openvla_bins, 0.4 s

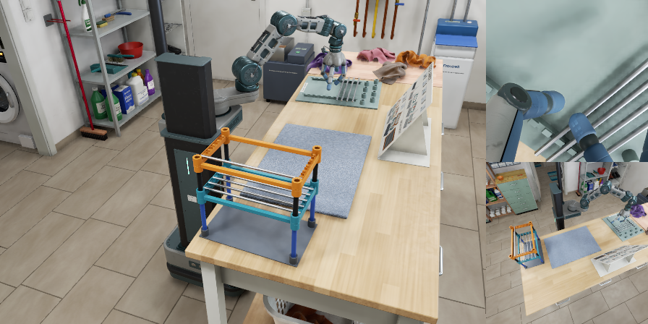R 455 -407 2165, 4 84 54, 94 15 -30, 14, tips 0 -17 157, 124 0 138, 0 16 157, -124 0 138. Base. Camera 1812, -4 -84 -55

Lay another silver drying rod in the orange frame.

128 128 128 128 128 128 22 128 128 128 128 128 128 128 128 128 128 128 128 137 128 128
